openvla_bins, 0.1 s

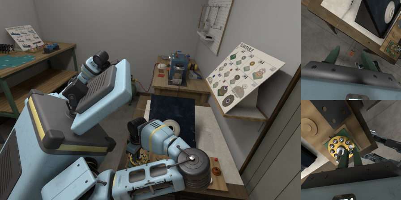R -74 295 817, -9 86 51, -47 41 -78, 15. L -215 -87 1044, 34 75 56, 25 51 -83, 65. Base. Camera 756, 8 -86 -51

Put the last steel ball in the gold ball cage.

128 128 128 128 128 128 29 128 128 128 128 128 128 150 128 128 128
